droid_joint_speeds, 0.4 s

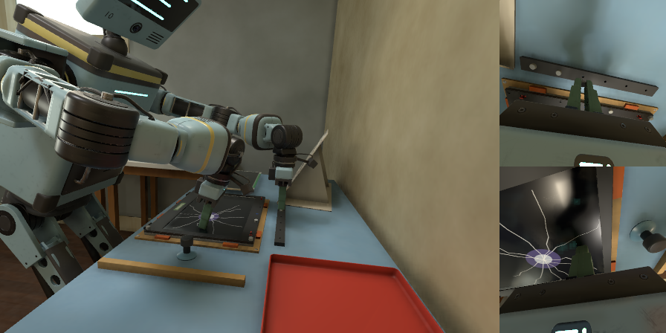R joints 101 32 -93 100 89 -87 68, 427 -126 24, -26 0 -97, 1 -100 0, 0. L joints 102 0 -80 46 73 -86 45, 624 29 43, 0 0 -100, 1 -100 0, 8. Torso joints 409. Base. Camera 624 -767 311, -13 97 -19, 99 14 5

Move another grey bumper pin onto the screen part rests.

[0.00, 0.00, 0.00, 0.00, 0.00, 0.00, 0.00, 1.00, -0.01, -0.03, 0.00, -0.06, -0.01, 0.02, -0.02, 1.00, 0.000, 0.000, 0.000, 0.000]
